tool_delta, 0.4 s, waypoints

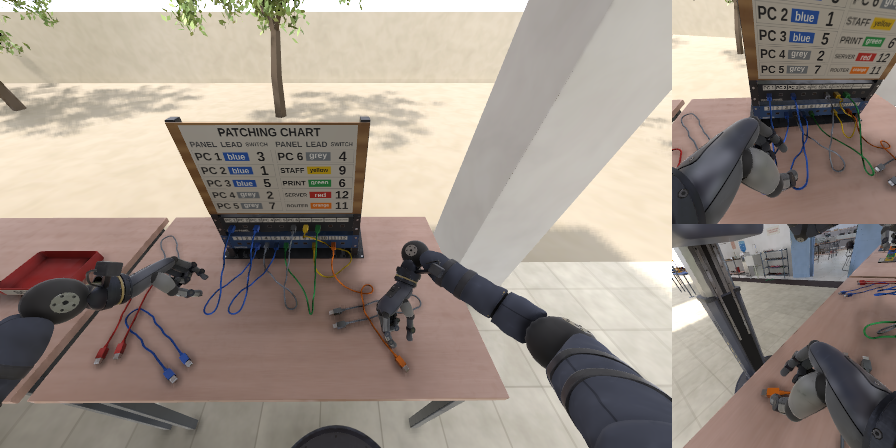R 166 599 228, 23 73 -65, -94 0 -33, 18, tips 15 24 124, 15 70 125, 7 43 74, -10 40 66, -21 39 60. L -335 477 311, 63 77 9, 14 0 -99, 17, tips 15 -24 124, 15 -70 125, 7 -43 74, -10 -40 66, -21 -39 60. Base. Head 0 42. Camera 1472, 0 67 74, 100 0 0

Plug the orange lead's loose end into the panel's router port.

R487505529520501478500t500499500i500501500m500500500r500500499l500500500 L500500500500500500501t500500500i500500500m500500500r500500500l500500499 B500500500
